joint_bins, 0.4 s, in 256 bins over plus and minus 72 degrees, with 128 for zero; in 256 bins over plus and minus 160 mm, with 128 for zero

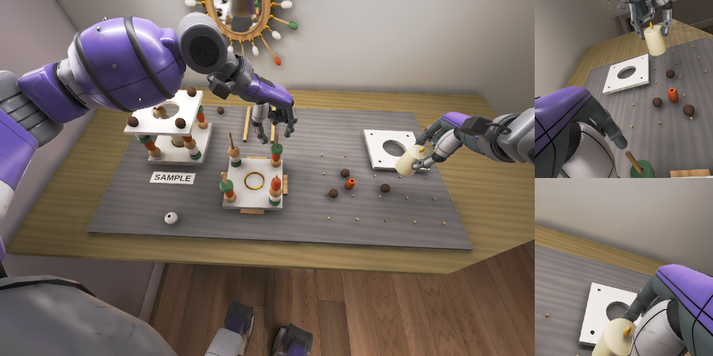R joints 102 64 -88 121 -129 58 -108, 505 -178 139, 1 20 -98, 100 0 0, 22, tips 15 21 124, 15 72 125, 7 44 65, -10 41 58. L joints 79 56 -58 113 83 -60 3, 458 117 135, -15 -13 -98, -64 77 -1, 23, tips 15 -20 124, 15 -74 126, 7 -43 70, -10 -41 62. Torso joints 445. Base. Head 20 59. Camera 144 23 494, 48 18 -86, 34 -94 0

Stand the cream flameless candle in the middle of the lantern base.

130 107 132 141 121 153 152 18 128 128 128 128 128 128 128 128 127 127 129 127 129 141 137 133 147 122 123 64 128 128 128 128 129 127 128 128 130 128 128 130 128 128 128 128 128 128
